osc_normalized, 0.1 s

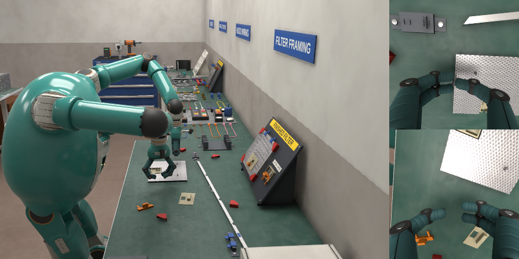R 352 -37 50, -1 0 -100, 93 37 -1, 25, tips 0 -22 129, 12 20 130, -12 20 130. L 422 235 39, 0 0 -100, 0 -100 0, 1, tips 0 10 130, 12 -8 130, -12 -8 131. Base. Camera 410 -1377 676, 6 95 -30, 100 -6 0

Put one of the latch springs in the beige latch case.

[0.020, -0.148, 0.002, -0.019, 0.014, 0.085, 0.62, 0.000, 0.000, 0.000, 0.000, 0.000, 0.000, 0.000, 0.000, 0.000, -0.099, -0.092, 0.008, 0.000, 0.000, 0.000, 1.00, 0.000, 0.000, 0.000, 0.000, 0.000, 0.000, 0.000, 0.000, 0.000, 0.000, 0.000, 0.000]
